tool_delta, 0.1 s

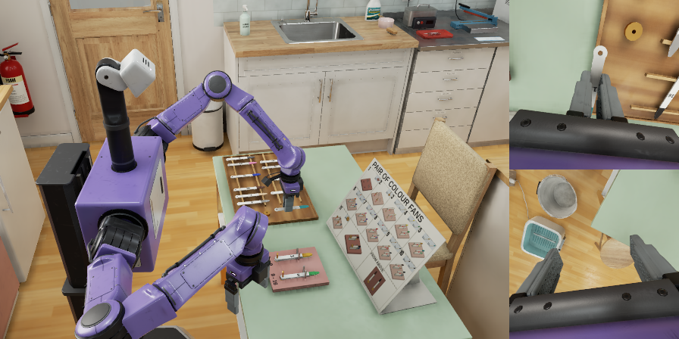R -8 858 739, 0 100 0, 66 0 75, 94. L 128 1032 1287, -1 100 1, -17 -1 98, 13. Base. Camera 1910, 1 56 83, 100 -1 0

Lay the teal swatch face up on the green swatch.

R501500500 L512438500501500500487 B500500500
